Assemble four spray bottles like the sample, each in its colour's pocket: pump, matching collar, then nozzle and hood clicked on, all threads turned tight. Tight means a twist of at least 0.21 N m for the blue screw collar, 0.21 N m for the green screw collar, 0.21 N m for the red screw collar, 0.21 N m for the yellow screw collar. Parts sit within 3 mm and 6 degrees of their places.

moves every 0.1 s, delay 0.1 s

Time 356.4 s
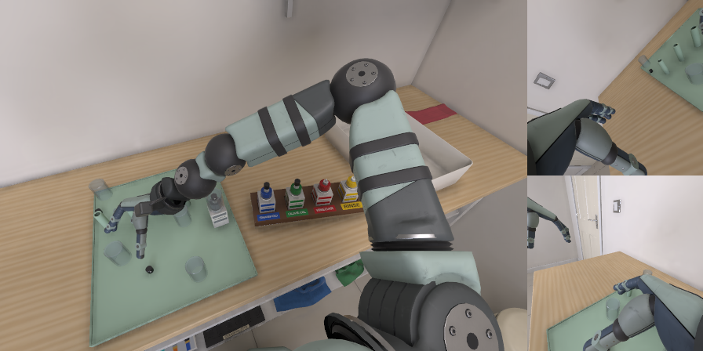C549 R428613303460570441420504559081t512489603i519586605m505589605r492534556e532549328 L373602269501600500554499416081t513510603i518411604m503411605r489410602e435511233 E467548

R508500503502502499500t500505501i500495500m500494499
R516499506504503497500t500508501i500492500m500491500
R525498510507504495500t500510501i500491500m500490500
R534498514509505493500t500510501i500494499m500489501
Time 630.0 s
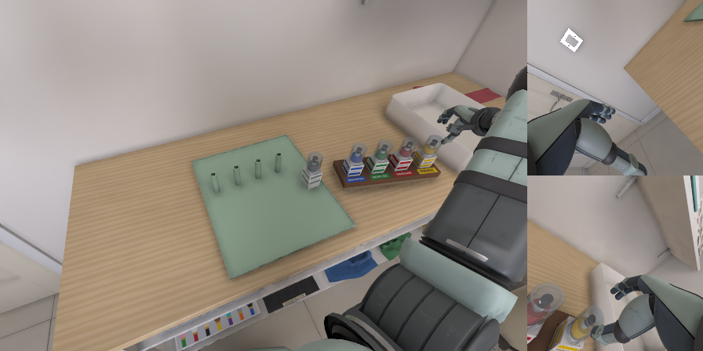C549 R622612385498595532523470592056t515506605i520575605m506574606r491533556e578537308 L373602269501600500553499416081t513510603i518411604m503411605r489410602e434511233 E467548

Rt543556473i502538482m499545488r496541545
Rt517564462i501529483m498540484r494578527
Rt491552466i501515488r495578501
Rt484530480m499509493
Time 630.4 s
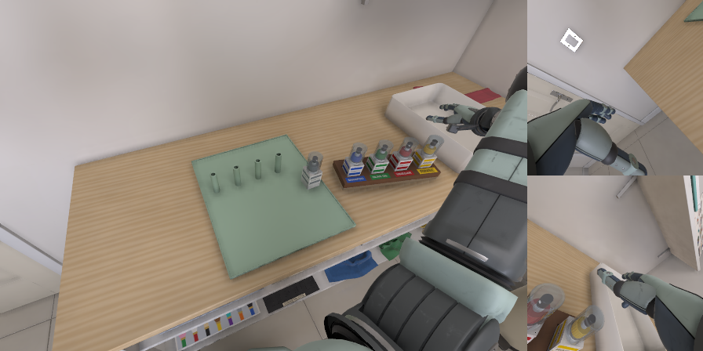C549 R622612385498595532523470592037t564568574i522614588m504620594r487587602e578537308 L373602269501600500554499416081t513510603i518411604m503411605r489410602e434511233 E467548

Rt489510494i499499501m500502498
Rt497496504i494481514m499481511r500497502
Rt495482511i491454522m499441512r502459515
Rt487471511i494434517m501419484r505425497
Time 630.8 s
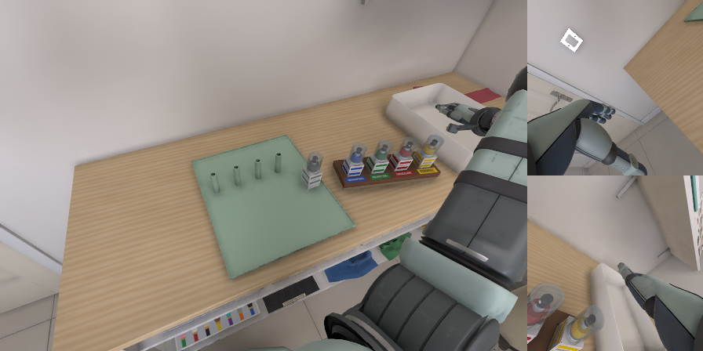C549 R622612385498595532523470592014t549583566i518607594m503613598r486613589e577537308 L373602269501600500554499416081t513510603i518411604m503411605r489410602e434511233 E467548

Rt476463503i498441505m502435462r506428469
Rt476469495i501465498m502469462r504457458
Rt483479494i501485497m501493481
Rt492489497i500497499m500499493
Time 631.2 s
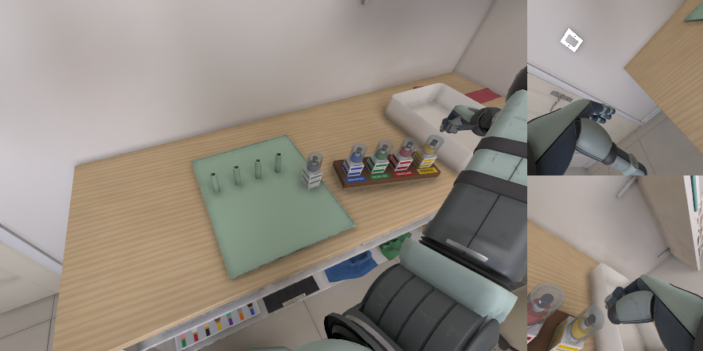C549 R622612385498595532523470592000t525546571i514543606m505537567r491534564e578537308 L373602269501600500554499416081t513510603i518411604m503411605r489410602e434511233 E467548

Rr500500495
R500502499t499499499i500497499r500500496
R501506499500499500500t499499499i500499500
R501509499t499499499r500500499e501509507
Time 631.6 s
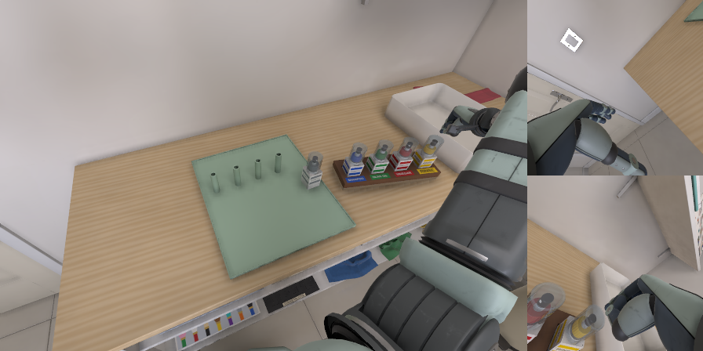C549 R622613385498595532523470592000t520538569i514541605m505537563r492533556e578538308 L373602269501600500554499416081t513510603i518411604m503411605r489410602e434511233 E467548

R500508499t499499499e498508508
R499507499t498500499e499507506
R499505499e500505503
R499503498
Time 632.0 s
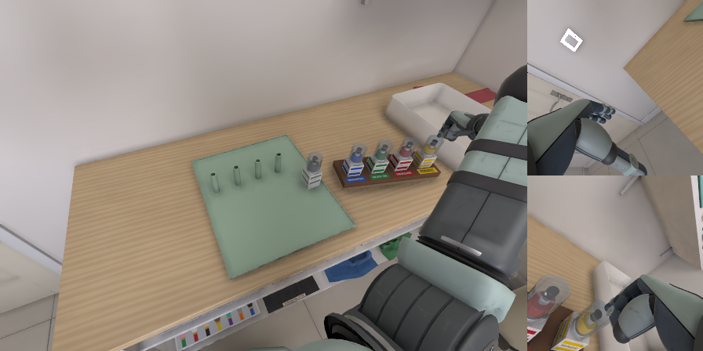C549 R622617385498595531522470593000t518537568i514541605m505537563r492533556e578541310 L373602269501600500553499416081t513510603i518411604m503411605r489410602e434511233 E467548

R500502498
hold
R500500499
hold
Ri500499500
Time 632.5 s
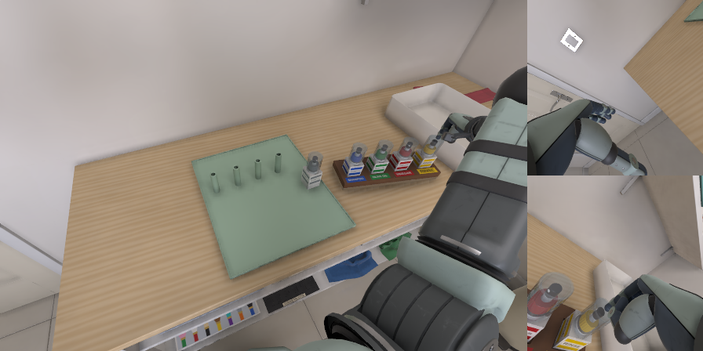C549 R622618385498595531522470593000t518537567i514541605m505537563r492533556e578542311 L373602269501600500554499416081t513510603i518411604m503411605r489410602e434511233 E467548

hold
R500500499
R500502498
R500504497
R500506497
R500507498i500501500
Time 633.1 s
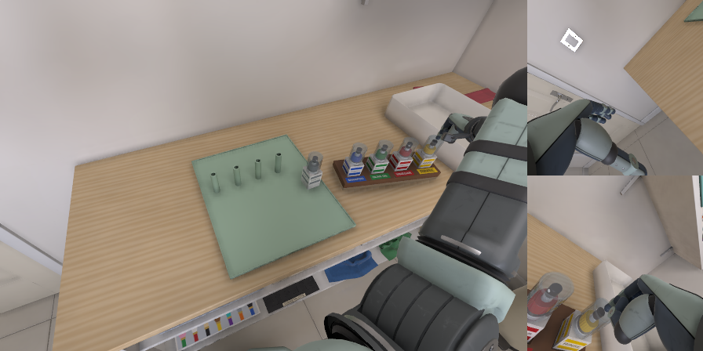C549 R623618385498595532522469593000t518537567i514540605m505537562r492533556e578542311 L373602269501600500554499416081t513510603i518411604m503411605r489410602e435511233 E467548

hold
hold
R500509497i500502501
R500511497
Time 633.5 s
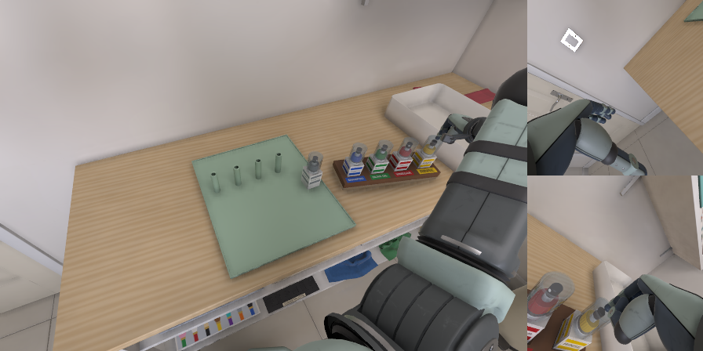C549 R623618385498595533522469592000t518537567i515540604m505537562r492533556e579542311 L373602269501600500554499416081t513510603i518411604m503411605r489410602e435511234 E467548

R501511497499500501500
Ri500498499
Ri500497499
hold
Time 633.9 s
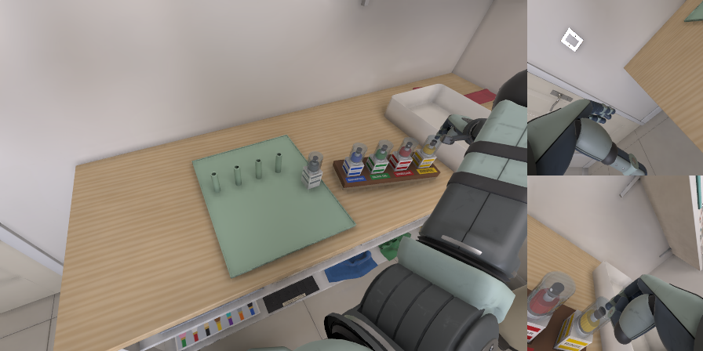C549 R623618385498594534522468592000t518537567i514544606m505537562r492533556e579543312 L373602269501600500554499416081t513510603i518411604m503411605r489410602e435511234 E467548

Ri500498499
R502513497i500497499
R502515497i501496499
R502516497
Ri501496499
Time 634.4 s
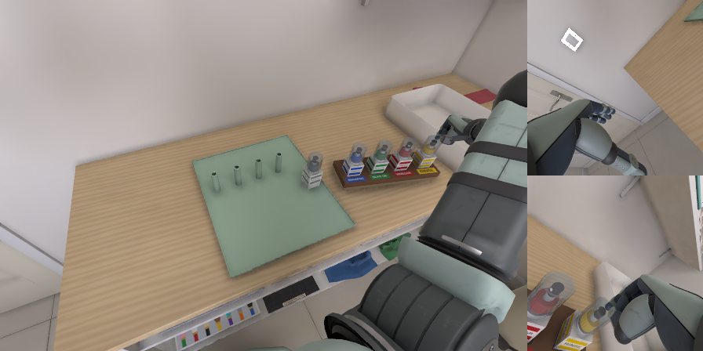C549 R623619385498594534522467592000t518537567i514543605m505537562r492533556e580543312 L373602269501600500553499416081t513510603i518411604m503411605r489410602e435512234 E467548

Ri501494498
hold
Ri501494498
Ri501494498
R501514498
R501511498
R501507498
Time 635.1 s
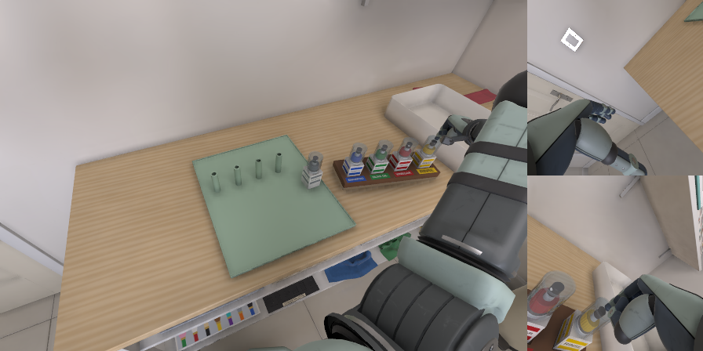C549 R623619386498594534522467592000t518537567i514541605m505537562r492533556e580543312 L373602269501600500554499416081t513510603i518411604m503411605r489410602e435511234 E467548

R501504499i501494498
R501501499
R500500498i501495498
hold
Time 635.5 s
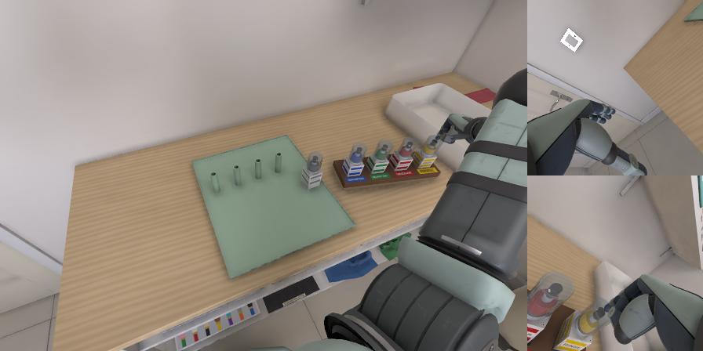C549 R623618385497595533522469592000t518537567i515539604m505537562r492533556e579542311 L373602269501600500553499416081t513510603i518411604m503411605r489410602e435511233 E467548

hold
hold
hold
hold
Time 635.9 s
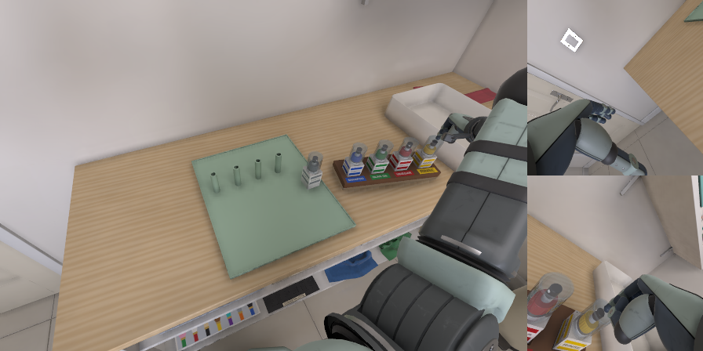C549 R622618385497595532522469592000t518537567i515538604m505537562r492533556e578542311 L373602269501600500554499416081t513510603i518411604m503411605r489410602e435511233 E467548

R500505497
R500509497i500498499
R500513496
R501516496
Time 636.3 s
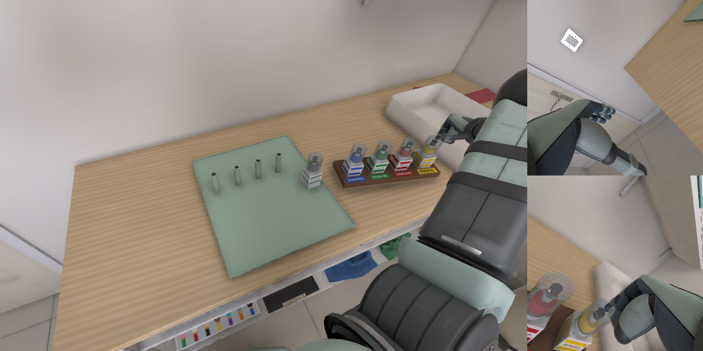C549 R623618385498594533522468592000t518537567i514540605m505537562r492533556e579542311 L373602269501600500554499416081t513510603i518411604m503411605r489410602e435511233 E467548

R501518496
R502520496i501496498
R502520497
Ri501495498
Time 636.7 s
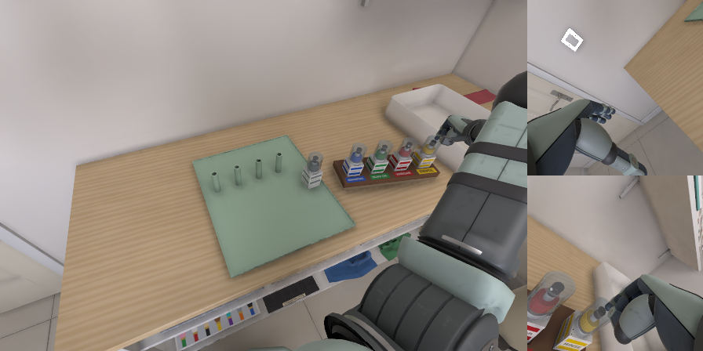C549 R623619386498594535521466592000t518537567i514543605m505537562r492533556e580543312 L373603270501600500554500416081t513510603i518411604m503411605r489410602e435512235 E467548

hold
Ri501494498
hold
Ri501493498
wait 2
Ri501492497
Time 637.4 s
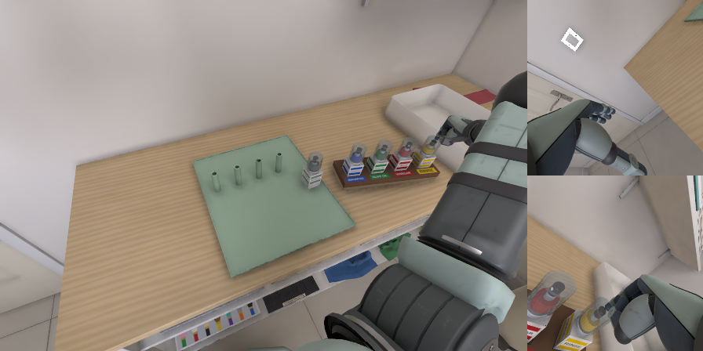C549 R623619386498594535522466592000t518537567i514542605m505537562r492533556e580543312 L373602270501600500554499416081t513510603i518411604m503411605r489410602e435512235 E467548

Ri501493497
hold
Ri501492497
hold
Ri502490496
Ri501492497
